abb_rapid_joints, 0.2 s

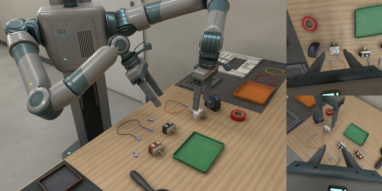R joints 65 -11 -64 104 -129 95 29, 478 288 123, 21 50 -84, 92 -39 0, 70. L joints -43 114 30 111 -75 71 69, 489 468 76, -6 -4 -100, 60 -80 0, 78. Torso joints 636. Camera 1242 54 608, -84 19 -51, 25 97 -4
T_ROB_R: MoveAbsJ [64.9,-10.6,-64.4,103.9,-129.3,95.1,29.4], vmax, fine, tool0;
T_ROB_R: g_MoveTo 69.9;
T_ROB_L: MoveAbsJ [-43.2,113.5,29.9,111.5,-75.4,70.9,69.0], vmax, fine, tool0;
T_ROB_L: g_MoveTo 78.0;
Set_torso [636.4];

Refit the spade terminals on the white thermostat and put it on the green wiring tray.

T_ROB_L: MoveAbsJ [-47.7,114.5,29.1,111.6,-77.8,66.1,69.5], vmax, fine, tool0;
